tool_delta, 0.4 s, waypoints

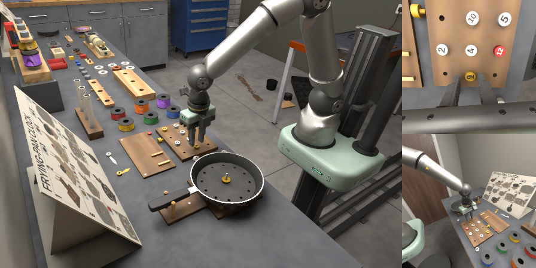R 18 552 753, 0 100 0, 77 0 64, 29. Camera 600, 3 57 82, 100 -6 0

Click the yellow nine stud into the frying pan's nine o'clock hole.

R499502520
